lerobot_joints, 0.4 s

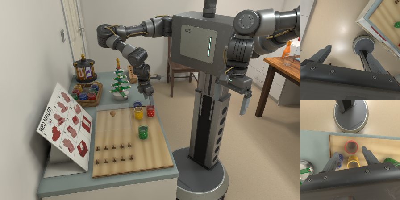R joints 90 26 -112 130 -67 -4 29, 331 -162 121, -19 6 -98, 31 95 -1, 72. L joints 140 50 -126 128 -75 26 150, 408 352 358, 0 0 -100, -19 -98 0, 110. Torso joints 842. Base. Camera 1099 647 801, -59 -62 -52, -72 70 -1
{"right_j1.pos": 89.8, "right_j2.pos": 25.6, "right_j3.pos": -112.0, "right_j4.pos": 129.6, "right_j5.pos": -67.2, "right_j6.pos": -3.8, "right_j7.pos": 28.9, "right_grip.pos": 65, "left_j1.pos": 140.0, "left_j2.pos": 50.2, "left_j3.pos": -126.4, "left_j4.pos": 127.8, "left_j5.pos": -75.2, "left_j6.pos": 26.5, "left_j7.pos": 150.1, "left_grip.pos": 100, "t1.pos": 842.0, "forward.pos": 0.0, "left.pos": 0.0, "turn_left.pos": 0.0}

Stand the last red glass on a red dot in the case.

{"right_j1.pos": 87.8, "right_j2.pos": 23.8, "right_j3.pos": -112.4, "right_j4.pos": 128.5, "right_j5.pos": -67.0, "right_j6.pos": -5.3, "right_j7.pos": 28.7, "right_grip.pos": 65, "left_j1.pos": 140.0, "left_j2.pos": 50.4, "left_j3.pos": -126.5, "left_j4.pos": 127.8, "left_j5.pos": -75.3, "left_j6.pos": 26.4, "left_j7.pos": 149.9, "left_grip.pos": 100, "t1.pos": 842.0, "forward.pos": -0.1, "left.pos": 0.0, "turn_left.pos": 0.0}
